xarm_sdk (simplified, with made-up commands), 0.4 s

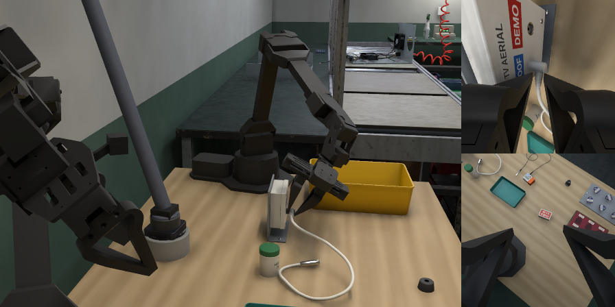R 233 -530 1111, 38 39 -84, 75 -66 3, 66. L 244 137 873, -46 -13 -88, 87 13 -47, 15. Camera 457 -894 1336, -31 90 -30, 94 33 0
right.set_servo_cartesian([233.2, -529.5, 1111.4, 177.9, -32.6, 49.8])
right.set_gripper_position(850)
left.set_servo_cartesian([243.8, 136.9, 872.9, -151.6, 3.3, 100.3])
left.set_gripper_position(189)

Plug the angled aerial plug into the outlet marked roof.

right.set_servo_cartesian([233.1, -529.4, 1111.5, 177.9, -32.6, 49.9])
left.set_servo_cartesian([258.2, 138.7, 900.0, -150.9, 3.0, 99.8])
left.set_gripper_position(364)
